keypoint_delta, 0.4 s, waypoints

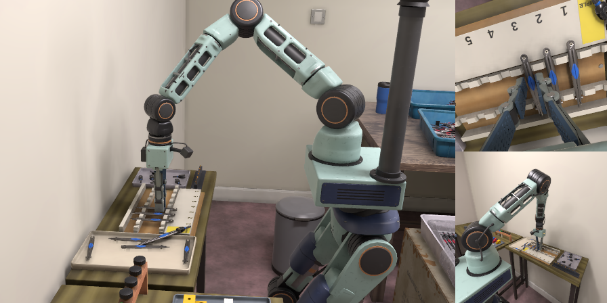R -170 629 1340, 0 100 -1, -6 -1 -100, 18. Base. Camera 1471, 1 33 94, 100 -4 0

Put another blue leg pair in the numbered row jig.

R505469488495500500505500500 B500500500
